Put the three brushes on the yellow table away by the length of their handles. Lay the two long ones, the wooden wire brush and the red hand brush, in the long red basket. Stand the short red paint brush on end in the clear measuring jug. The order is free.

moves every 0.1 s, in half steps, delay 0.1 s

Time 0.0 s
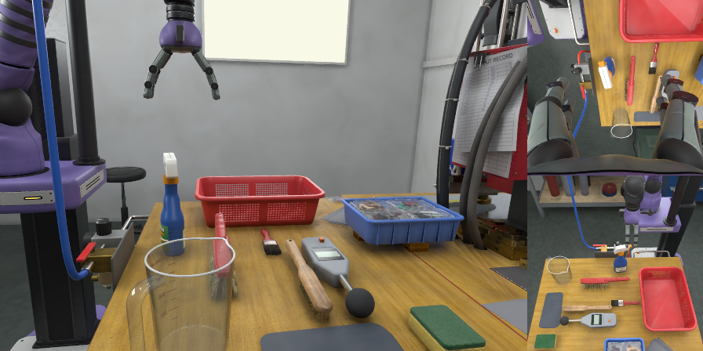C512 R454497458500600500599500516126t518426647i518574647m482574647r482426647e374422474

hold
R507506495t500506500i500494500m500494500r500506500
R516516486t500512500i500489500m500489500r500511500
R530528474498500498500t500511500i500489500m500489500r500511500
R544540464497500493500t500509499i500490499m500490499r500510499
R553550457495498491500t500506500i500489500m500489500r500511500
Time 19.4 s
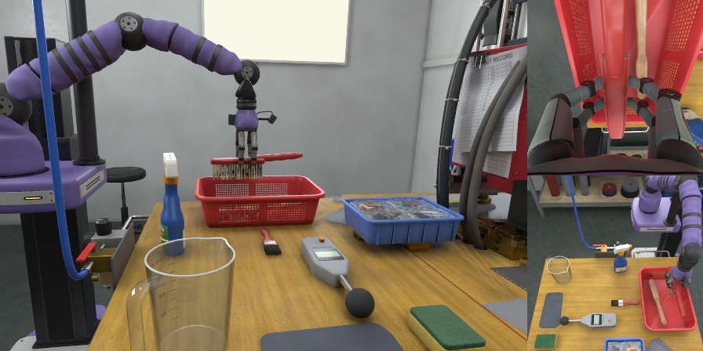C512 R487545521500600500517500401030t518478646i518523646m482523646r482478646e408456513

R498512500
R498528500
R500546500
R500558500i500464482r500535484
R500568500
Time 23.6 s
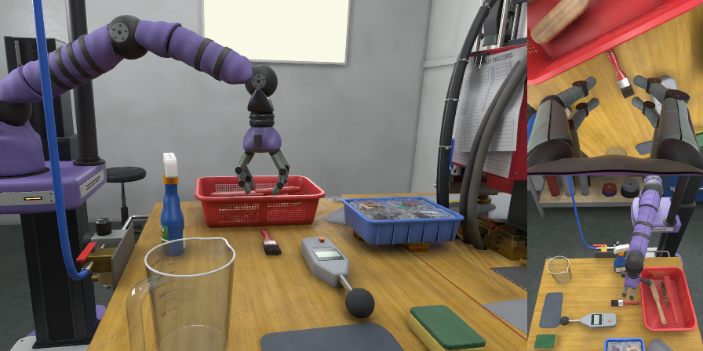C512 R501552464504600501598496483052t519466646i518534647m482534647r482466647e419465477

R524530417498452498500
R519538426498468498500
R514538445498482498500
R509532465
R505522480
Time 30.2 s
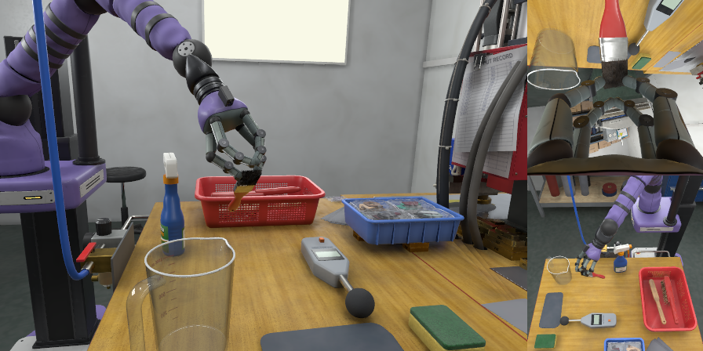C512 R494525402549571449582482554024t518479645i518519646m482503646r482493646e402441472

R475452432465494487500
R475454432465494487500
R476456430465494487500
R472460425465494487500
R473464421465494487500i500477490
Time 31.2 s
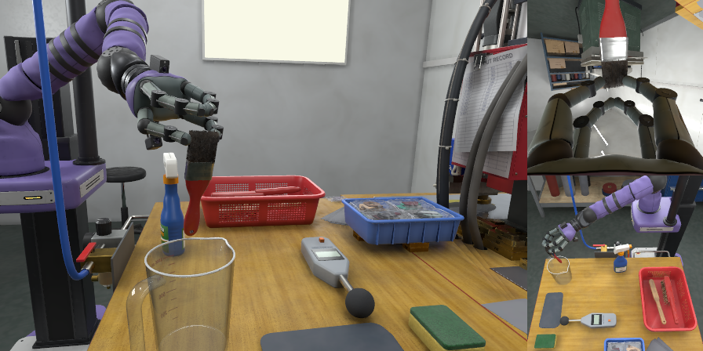C512 R480506362565528429574499567024t518479645i518519646m482503646r482493646e413454479

hold
R500500502
hold
R500502500
R500516500
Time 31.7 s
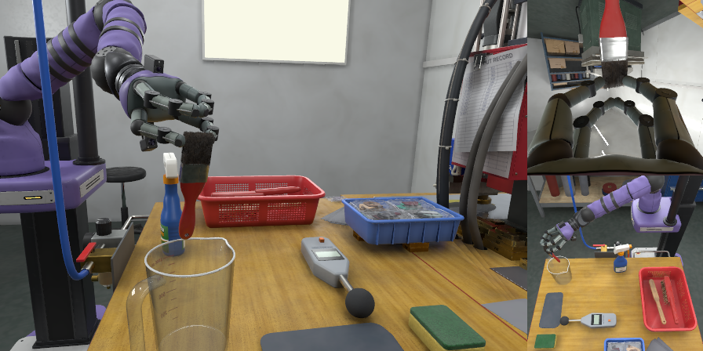C512 R479506361565528429574499567024t518479645i518519646m482503646r482493646e413454477

R500534500
R500556500
R500572500
R500586500
R498592500
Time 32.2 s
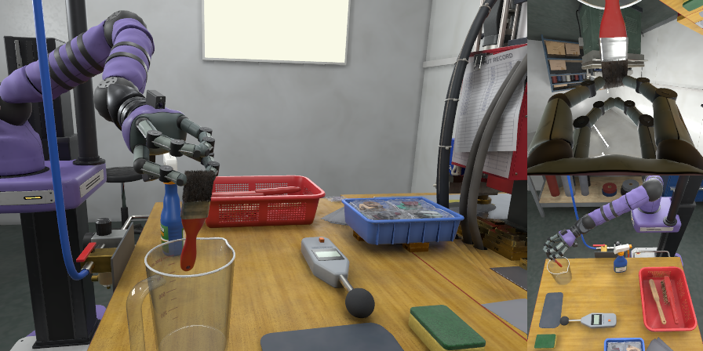C512 R480520361565528429574499567024t518479645i518519646m482503646r482493646e418463477

R498586500
R500578500
R500560502
R500542502t500511497i500476489
R500530500
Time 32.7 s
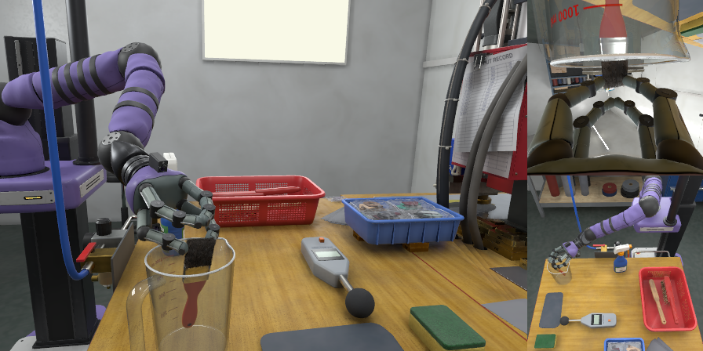C512 R479541361565528429574499567024t518479645i518519646m482503646r482493646e425480476

R498524500
R498512500
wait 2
Rt500507498i500488495m500487494r500512495
Rt500501500i500501500m500499500r500501500
Rt500499500m500501500r500499500
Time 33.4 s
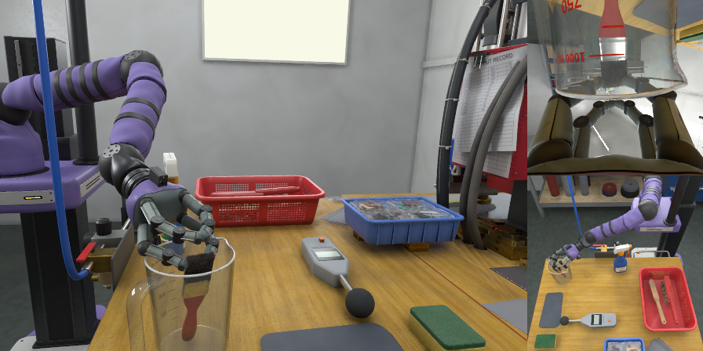C512 R479545361565528429574499567025t518477646i518518646m482504647r482493646e426485475

Rt500498500i500501500m500501499r500499499
Rt500497500i500502500m500502499r500499499
Rt500497500i500503500m500502500r500498500
Rt500491500i500509500m500513500r500486500
Rt500491500m500520500r500481500
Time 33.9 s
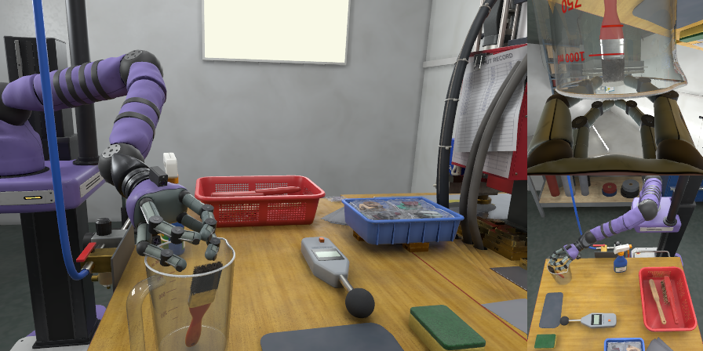C512 R479545361565528429574499567031t518474646i518521646m482507646r482490646e426484475

Rt500495500m500520500r500484500
Rt500500501
Rt500503500m500506500
Rt500504500
hold
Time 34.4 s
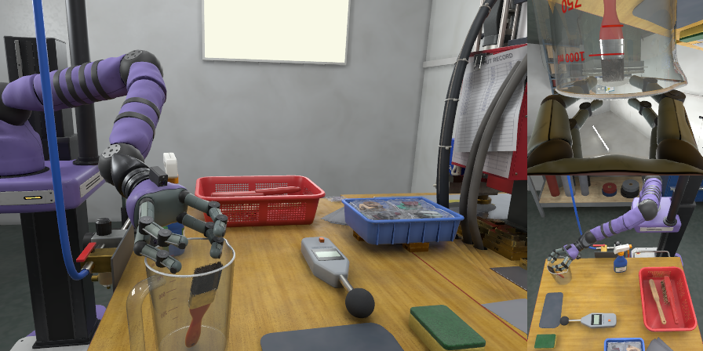C512 R479545361565528429574499567045t518468647i518529646m482528647r482472646e426484475

hold
hold
R500476502t500494500i500506500m500506500r500493500
R497448504t500489500i500512500m500512500r500488500
R490426513t500484500i500516500m500516500r500484500
R481416522t500485500i500517500m500516500r500484500
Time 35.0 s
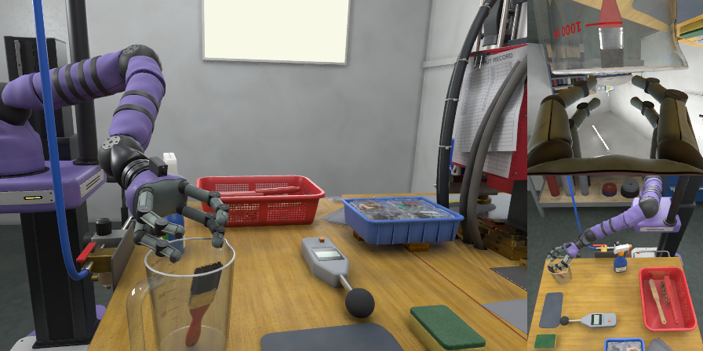C512 R479540361565528429574499567053t518465646i518534647m482534647r482466647e425480476

R471420534t500490500
R466436540i500506500
R473454535e477458537
R481470524
R490484513
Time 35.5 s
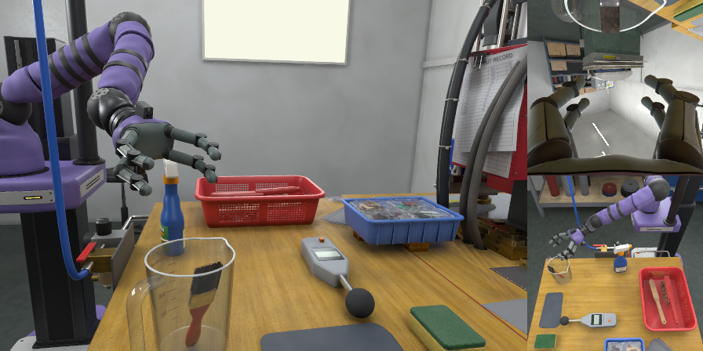C512 R472521370565528429574499567084t518450646i518550647m482550647r482450647e418461485

hold
hold
hold
hold
hold
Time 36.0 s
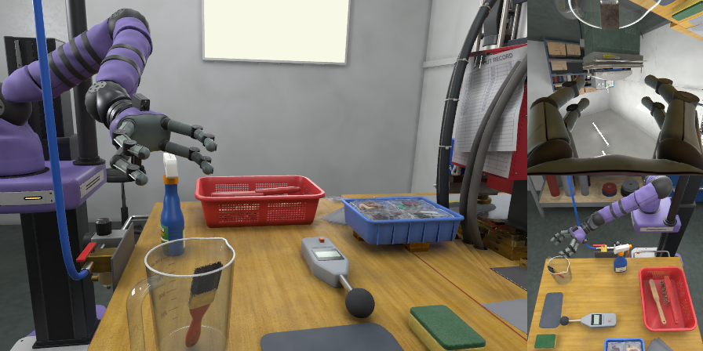C512 R471519371565528429574499567085t518450646i518550647m482550647r482450647e416460486

hold
hold
hold
hold
hold
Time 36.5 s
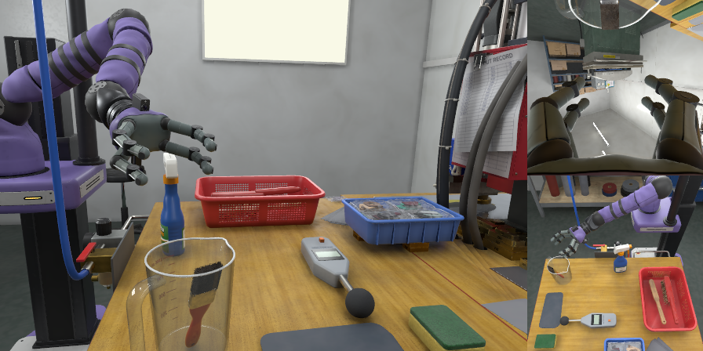C512 R471519371565528429574499567085t518450646i518550647m482550647r482450647e416460486

done
